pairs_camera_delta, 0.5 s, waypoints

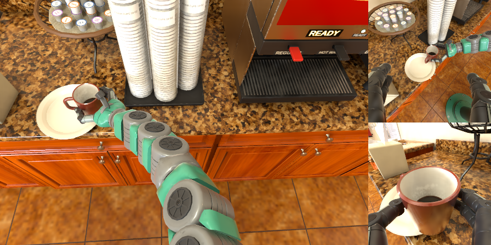R -293 -65 749, -73 -36 58, 64 -65 40, 70, tips 0 -43 145, 12 44 146, -12 43 147. L -449 -80 432, 46 -6 89, 70 64 -31, 126, tips 0 75 145, 12 -74 147, -12 -74 147. Camera 731, 4 -49 -87

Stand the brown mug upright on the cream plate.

R: position x=-89 y=-12 z=+12 rotation rx=+0.4 ry=-1.5 rz=-2.2 grip=-15 thumb thumb_x=+0 thumb_y=+29 thumb_z=-6 index index_x=+0 index_y=-25 index_z=-4 middle middle_x=+0 middle_y=-25 middle_z=-4 | L: position x=+0 y=+0 z=+0 rotation rx=+0.0 ry=+0.1 rz=+0.0
